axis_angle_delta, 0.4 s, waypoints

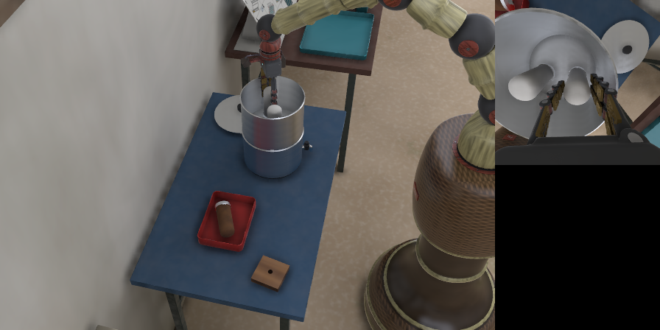R 660 -293 254, 0 0 -100, 25 -97 0, 57. Camera 685 1137 1531, 3 -66 -75, -100 0 -4

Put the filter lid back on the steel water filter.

position: 0.5 -0.7 7.5; rotation: -0.22 -0.67 -0.70 2.3
